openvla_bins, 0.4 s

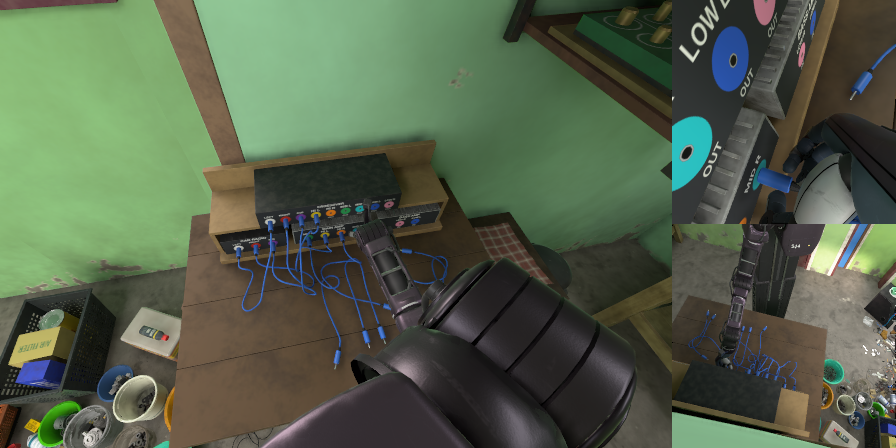R 60 34 843, -57 -1 82, 80 21 56, 10, tips 15 24 90, 14 56 91, 5 36 63, -8 34 57, -18 33 50. Base. Head -41 54. Camera 745, 0 -59 -81

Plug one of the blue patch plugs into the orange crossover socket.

145 144 90 129 102 86 31 128 128 128 128 128 128 128 128 128 128 128 127 128 128 128 128 128 128 128 128
